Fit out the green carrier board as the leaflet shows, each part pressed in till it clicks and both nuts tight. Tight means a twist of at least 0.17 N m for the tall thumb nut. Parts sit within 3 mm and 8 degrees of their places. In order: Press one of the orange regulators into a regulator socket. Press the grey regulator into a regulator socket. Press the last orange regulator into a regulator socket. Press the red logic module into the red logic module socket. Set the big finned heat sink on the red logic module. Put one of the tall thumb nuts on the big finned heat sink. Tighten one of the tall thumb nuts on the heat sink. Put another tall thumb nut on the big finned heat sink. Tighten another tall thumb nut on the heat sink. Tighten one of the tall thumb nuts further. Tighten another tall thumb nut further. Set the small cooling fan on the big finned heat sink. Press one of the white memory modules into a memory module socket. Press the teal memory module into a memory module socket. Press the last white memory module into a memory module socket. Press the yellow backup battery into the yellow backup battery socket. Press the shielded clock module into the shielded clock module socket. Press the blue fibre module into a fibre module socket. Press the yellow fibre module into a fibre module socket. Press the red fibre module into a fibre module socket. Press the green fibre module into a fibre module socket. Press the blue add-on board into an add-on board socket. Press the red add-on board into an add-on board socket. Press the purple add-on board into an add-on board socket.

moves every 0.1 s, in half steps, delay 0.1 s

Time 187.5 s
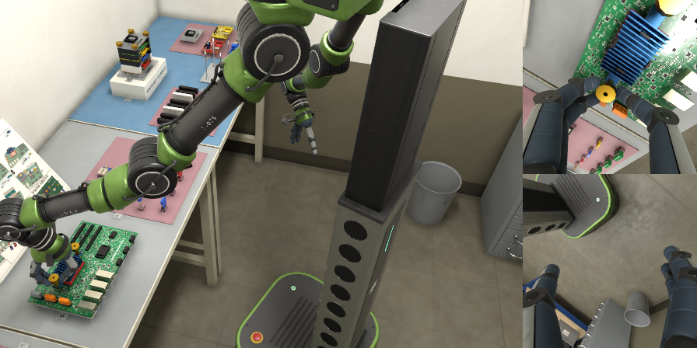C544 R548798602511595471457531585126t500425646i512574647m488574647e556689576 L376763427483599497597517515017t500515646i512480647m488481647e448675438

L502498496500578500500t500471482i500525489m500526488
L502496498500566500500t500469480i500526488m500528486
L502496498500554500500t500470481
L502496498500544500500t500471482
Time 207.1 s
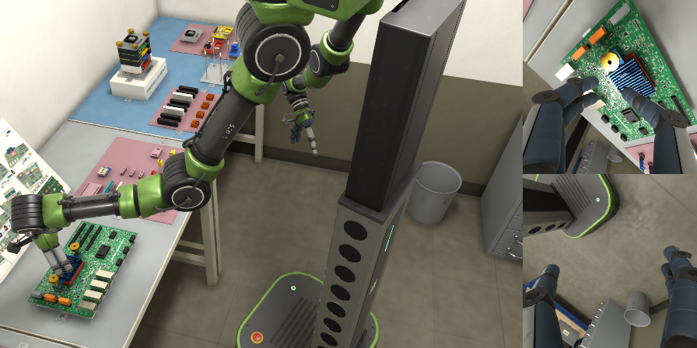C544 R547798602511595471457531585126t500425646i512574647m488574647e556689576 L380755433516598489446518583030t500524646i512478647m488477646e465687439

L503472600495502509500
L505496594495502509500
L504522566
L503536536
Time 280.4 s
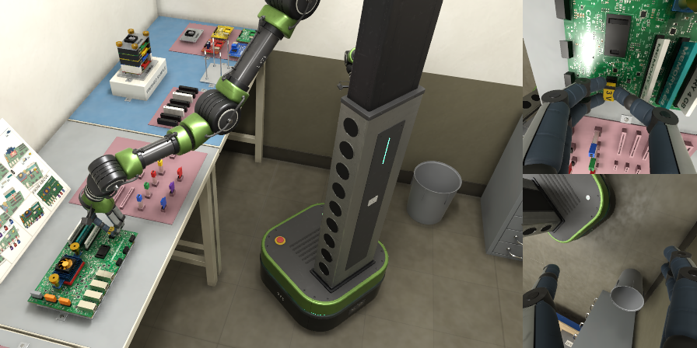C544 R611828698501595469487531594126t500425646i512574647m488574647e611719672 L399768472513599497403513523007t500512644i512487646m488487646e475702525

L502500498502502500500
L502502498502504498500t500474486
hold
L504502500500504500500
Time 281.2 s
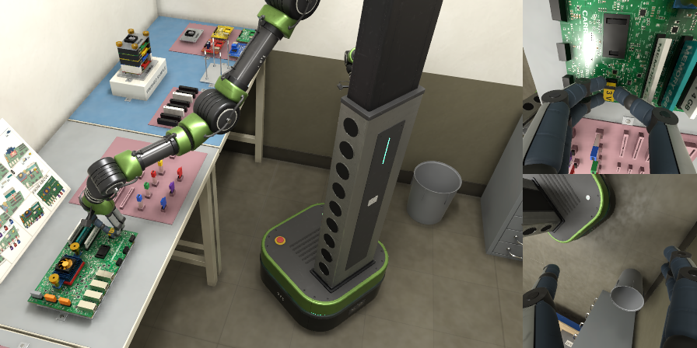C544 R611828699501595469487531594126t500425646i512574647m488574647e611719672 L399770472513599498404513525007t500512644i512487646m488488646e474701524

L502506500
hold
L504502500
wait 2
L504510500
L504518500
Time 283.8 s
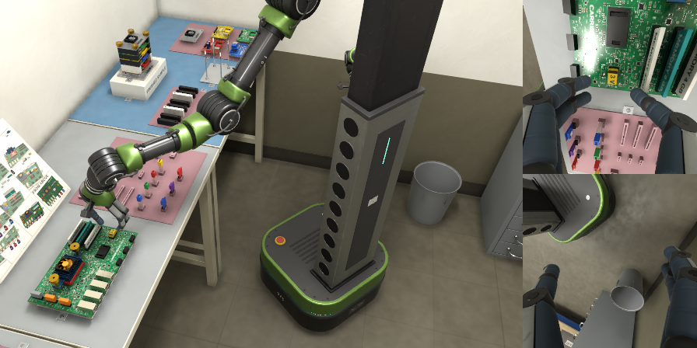C544 R611828698501595469487531594126t500425646i512574647m488574647e611719672 L399763476513599497404513525050t500535645i512468646m488468646e476705527

L450490635500500504500
L447498643500500504500
L447504645500500504500
L449512643500500504500
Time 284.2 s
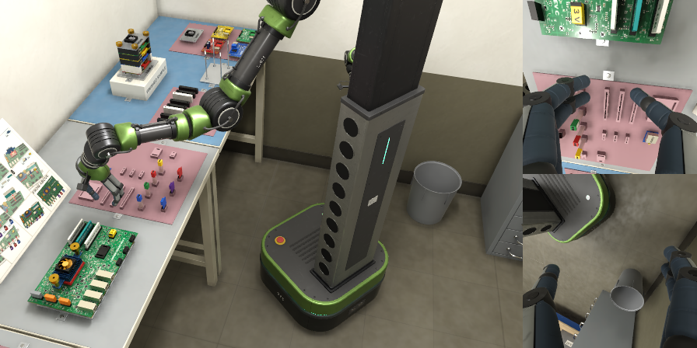C544 R611828699501595469487531594126t500425646i512574647m488574647e611719672 L390761499511599498404511525050t500535645i512467646m488468646e476710538

L447518641500500504500
L450524637502500504500
L452528631502500504500
L460532612502500504500
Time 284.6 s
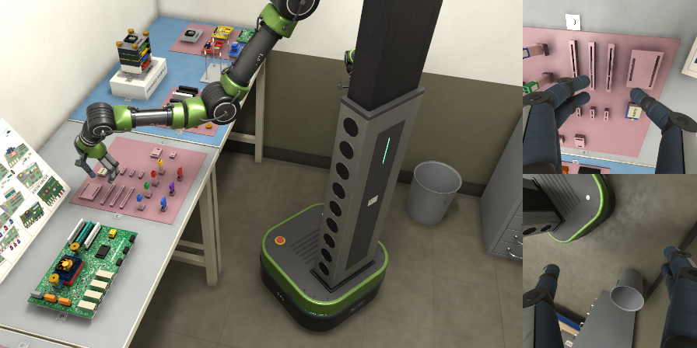C544 R611828699501595469487531594126t500425646i512574647m488574647e611719672 L381764524509600498404509525050t500535645i512467646m488468646e475712549

L468536589500500504500
L481536556
L491534531
L497522512
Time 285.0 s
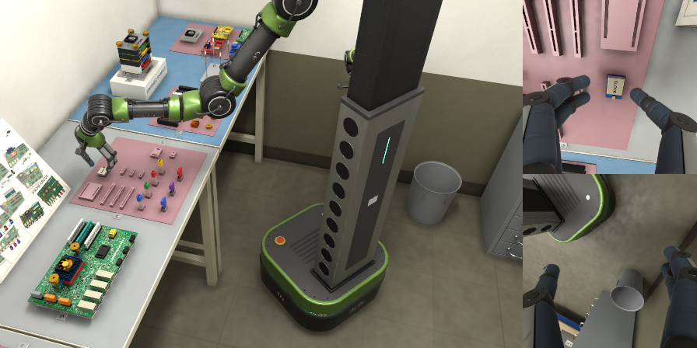C544 R611828699501595469487531594126t500425646i512574647m488574647e611719672 L375771541508600498404508525050t500535645i512467646m488468646e472711555

hold
hold
hold
L504512498t500496500i500504500m500504500
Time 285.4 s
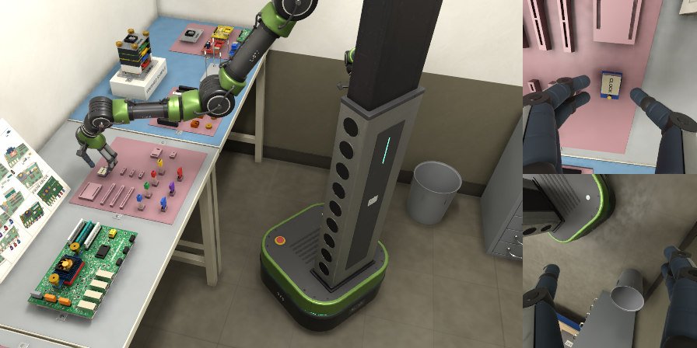C544 R611828698501595469487531594126t500425646i512574647m488574647e611719672 L374774543507600498404507525050t500535645i512467646m488468646e472711556

L504524500
L504528500t500496500i500505500m500504500
L502524500t500496500i500504500m500504500
L502514500t500496500i500504500m500504500
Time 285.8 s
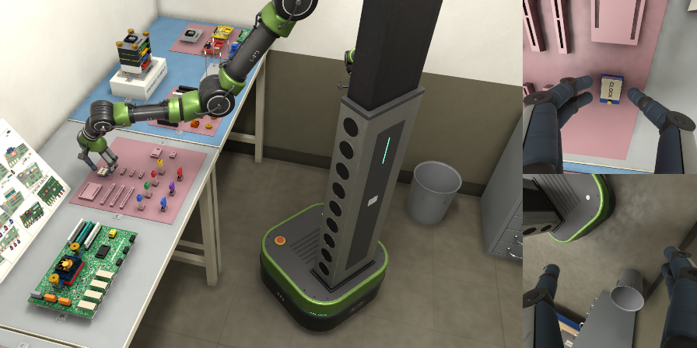C544 R611828699501595469487531594126t500425646i512574647m488574647e611719672 L374778543507600498404507525042t500530645i512472646m488471646e472711556

L502508500t500496500i500504500m500504500
Lt500496500i500504500m500504500
Lt500496500i500504500m500504500
Lt500496500i500504500m500504500
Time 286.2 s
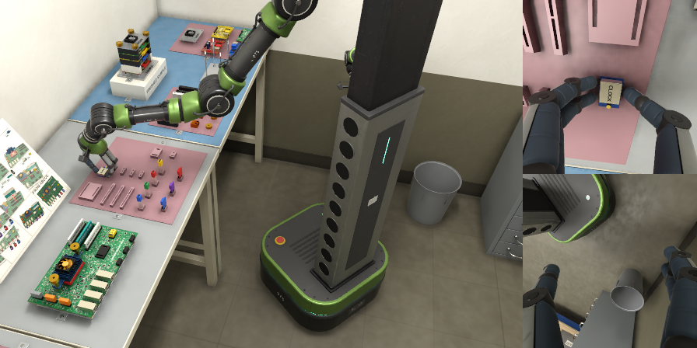C544 R611828699501595469487531594126t500425646i512574647m488574647e611719672 L374779543507600498404507525032t500525645i512476646m488476646e471711556

Lt500496500i500504500m500504500
Lt500496500i500504500m500504500
Lt500496500i500504500m500504500
Lt500501500i500499500m500499500
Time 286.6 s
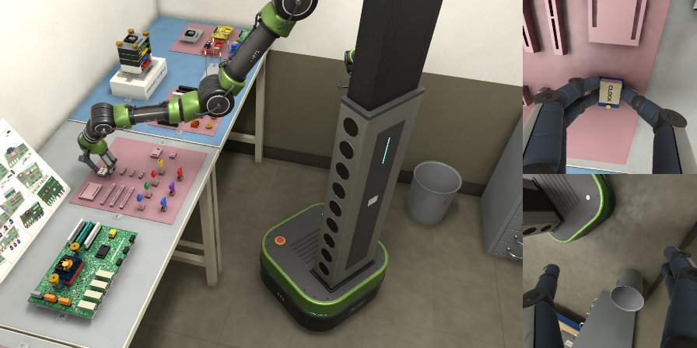C544 R611828699501595469487531594126t500425646i512574647m488574647e611719672 L374779543507600498404507525024t500521645i512480646m488480646e471711556

L502494500t500488496i500509497m500509497
L502476504500502500500t500475488i500520492m500519492
L503452512t500467481i500527488m500527488
L504424542500506500500t500469482
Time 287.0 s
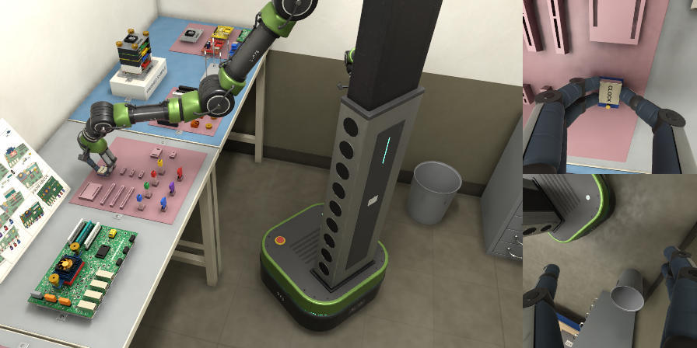C544 R611828699501595469487531594126t500425646i512574647m488574647e611719672 L374777543507600498404507526020t500518644i512481646m488481646e472711556

L507404572500510500500t500470484i500528488m500527488
L507394600500514500500i500528487
L510398612500516498500
L510412608500516498500
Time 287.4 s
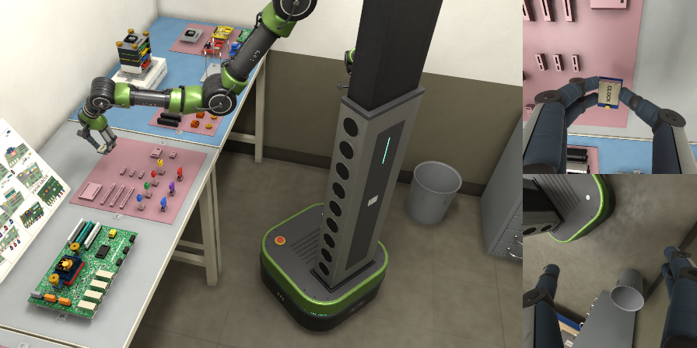C544 R611828699501595469487531594126t500425646i512574647m488574647e611719672 L375761556507600498405507532019t500518643i512481646m488481646e473713560

L509426596500514498500
L507446572500510500500
L505462550502508500500
L504480526
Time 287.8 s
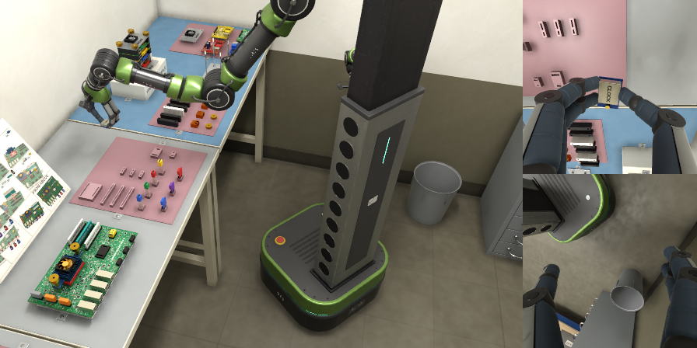C544 R611828699501595469487531594126t500425646i512574647m488574647e611719672 L376749572507600496408508539019t500518643i512481646m488481646e473712566

L503490512
hold
hold
hold
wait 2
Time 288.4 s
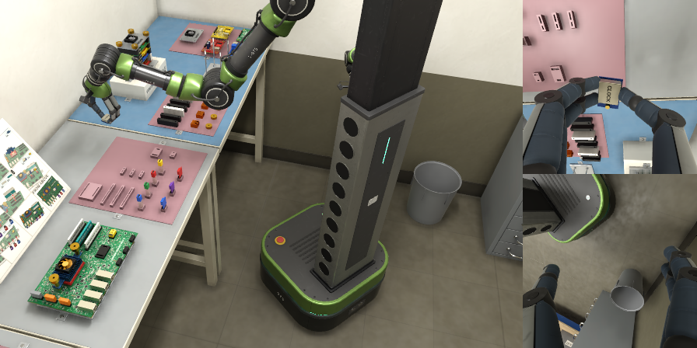C544 R611828699501595469487531594126t500425646i512574647m488574647e611719672 L376748575507600497409508541019t500518643i512481646m488481646e472712567

L502498498
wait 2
L502498498 B498502502
B492506506
B483513512
L501498492500500500500 B474519519
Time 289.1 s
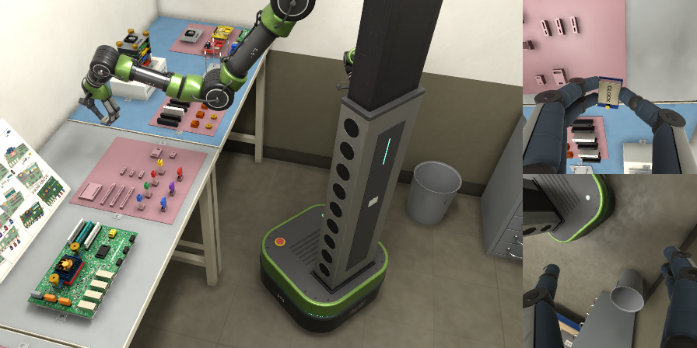C544 R610828697501595468486532594126t500425646i512574647m488574647e610719670 L376748570507600497408508539019t500518643i512481646m488481646e472712564

L501500488 B466525526
Lt500471485m500528487 B459529531
B453533535
B449536538
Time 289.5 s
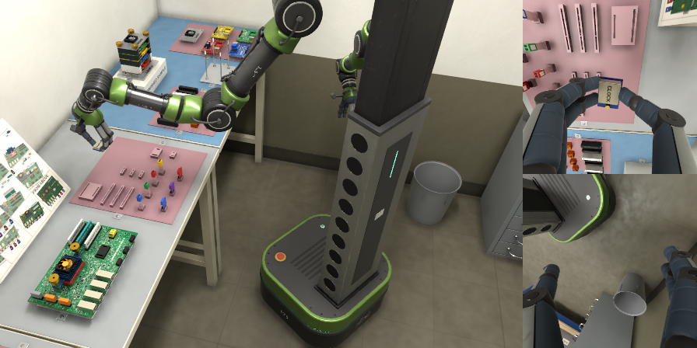C544 R602828679504595469478531592126t500425646i512574647m488574647e605719655 L379748533507600497406508532019t500518643i512481646m488481646e475712539

B447537540
B445538541
B446538540
B448537539
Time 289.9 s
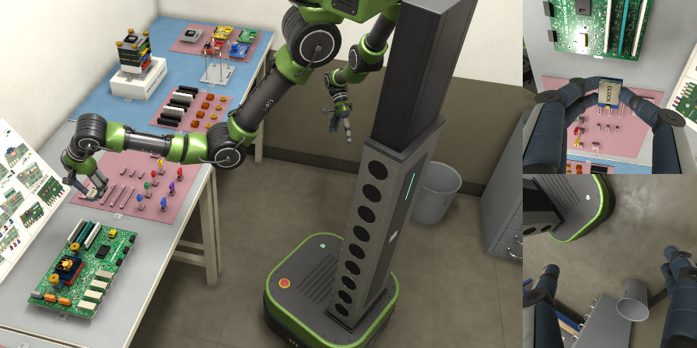C544 R591828652508595469467531589126t500425646i512574647m488574647e597719630 L388748481508600499402508520019t500518643i512481646m488481646e482712499

B451534537
B456530533
B463526528
B471521523
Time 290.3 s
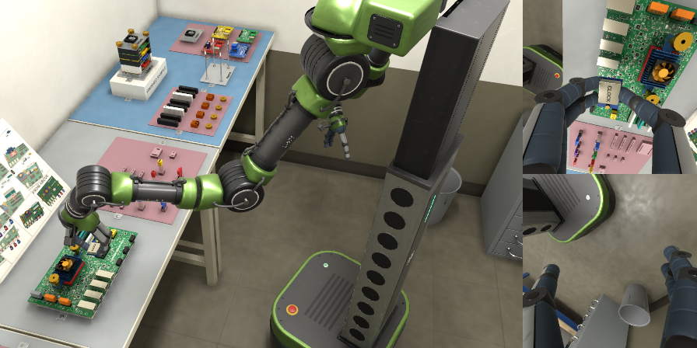C544 R585827628511595471458531585126t500425646i512574647m488574647e593719606 L401748436508600500401508510019t500518643i512481646m488481646e493712463

B479516516
B487510509
L500498504
Lt500472486i500529486
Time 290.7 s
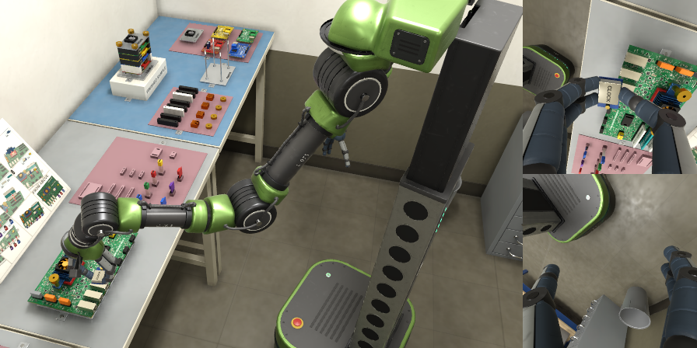C544 R584827618512595471454531583126t500425646i512574647m488574647e593719594 L408748418508600500400508506019t500518643i512481646m488481646e500712447

hold
hold
hold
hold
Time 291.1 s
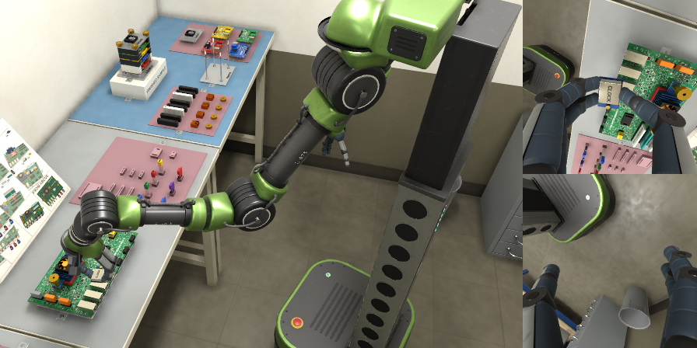C544 R583828619512595471454531583126t500425646i512574647m488574647e593719594 L407748420508600499400508506019t500518644i512482646m488482646e500712446

hold
hold
hold
L496502520500502500500
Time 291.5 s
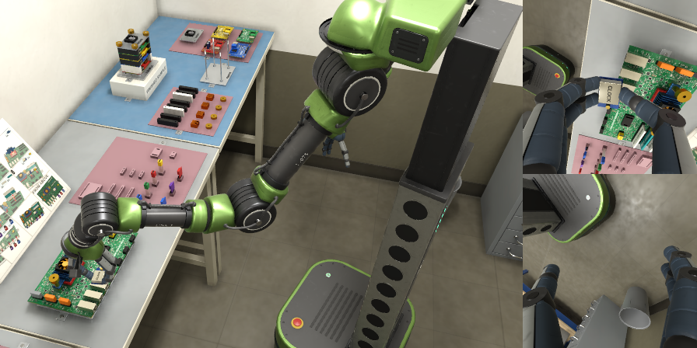C544 R584828619512595471454531583126t500425646i512574647m488574647e593719594 L408748419508600500400508506019t500518644i512482646m488482646e500712446

L488506543500506500500
L477514576500510500500
L467522601500514500500
L461532622500518500500
